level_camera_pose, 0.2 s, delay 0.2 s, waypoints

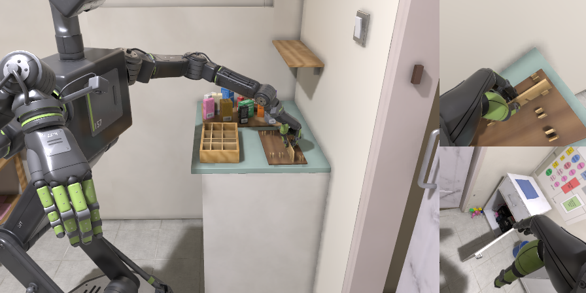R -218 364 492, -1 100 0, 59 0 -81, 96, tips 15 -12 123, 21 106 124, 4 106 125, -13 107 122, -28 104 102. L 269 664 1334, -1 100 0, -100 -1 -5, 0, tips 15 -39 124, 21 -55 125, 4 -54 125, -10 -40 66, -21 -39 60. Base. Camera 708, 0 45 89, 100 0 0
R445591373499600500559500419096t500500500i500500500m500500500r500500500l500500500 L567666583499600500400499495000t500500500i500500500m500500500r500500500l500500500 B500500500

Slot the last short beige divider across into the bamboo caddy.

R445591373499600499560500420096 L567659581499600500400499495001t500494498i500504499m501504498r500499499
